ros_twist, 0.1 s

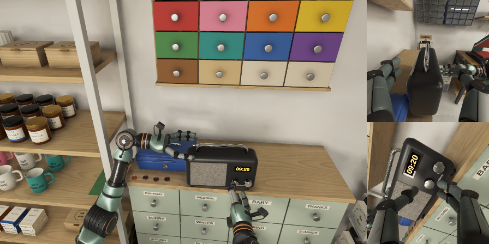R 407 -352 1061, 100 5 0, 2 -50 -87, 37, tips 0 -28 145, 12 27 147, -12 27 147. L 493 -183 1178, 5 -99 -11, -100 -5 0, 109, tips 0 64 146, 12 -63 147, -12 -63 147. Camera -247 -252 1715, 86 11 -50, 12 -99 -2

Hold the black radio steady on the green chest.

right_twist: {linear: {x: 0.000, y: 0.000, z: 0.000}, angular: {x: 0.00, y: 0.00, z: 0.00}}
right_gripper: {position: 0.037}
right_thumb: {thumb_x: 0.000, thumb_y: 0.000, thumb_z: 0.000}
right_index: {index_x: 0.000, index_y: 0.000, index_z: 0.000}
right_middle: {middle_x: 0.000, middle_y: 0.000, middle_z: 0.000}
left_twist: {linear: {x: 0.000, y: 0.000, z: 0.000}, angular: {x: 0.00, y: 0.00, z: 0.00}}
left_gripper: {position: 0.110}
left_thumb: {thumb_x: 0.000, thumb_y: 0.000, thumb_z: 0.000}
left_index: {index_x: 0.000, index_y: 0.000, index_z: 0.000}
left_middle: {middle_x: 0.000, middle_y: 0.000, middle_z: 0.000}
